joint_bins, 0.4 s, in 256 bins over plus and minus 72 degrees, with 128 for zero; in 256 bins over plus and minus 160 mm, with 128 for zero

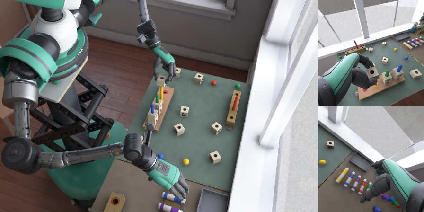R joints 63 63 -47 93 60 -68 24, 602 -358 192, 0 -1 -100, 100 0 0, 96, tips 15 -12 123, 21 106 124, 4 106 125, -13 107 122, -28 104 102. L joints 85 73 -90 136 47 -47 86, 437 104 171, 0 -47 -89, -100 2 -2, 29, tips 15 -24 125, 23 -69 125, 6 -68 126, -10 -43 56, -22 -42 51. Torso joints 224. Base. Camera 708 -805 1157, -19 60 -78, 95 31 1

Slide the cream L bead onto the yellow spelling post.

128 128 128 128 128 128 128 255 128 128 128 128 128 128 128 128 128 128 128 128 128 128 128 119 126 125 124 114 133 133 40 128 128 128 128 128 128 128 128 128 128 128 128 128 128 128 128 128 128 128
